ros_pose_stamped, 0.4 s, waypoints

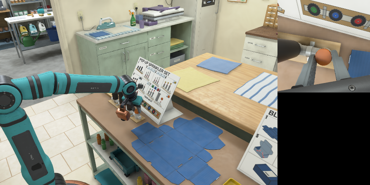R 581 -210 67, 37 0 -93, 0 -100 1, 31. Base. Camera -327 -784 793, 74 45 -49, 50 -87 -4
pose: {position: {x: 0.5815, y: -0.2095, z: 0.0672}, orientation: {x: 0.982, y: 0.003, z: 0.187, w: 0.003}}
gripper: {position: 0.0307}
base: {forward: 0.0000, left: 0.0000, turn_left: 0.000}

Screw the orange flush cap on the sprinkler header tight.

pose: {position: {x: 0.5820, y: -0.2100, z: 0.0675}, orientation: {x: 0.979, y: 0.084, z: 0.187, w: -0.017}}
gripper: {position: 0.0407}
base: {forward: -0.0002, left: 0.0000, turn_left: 0.000}
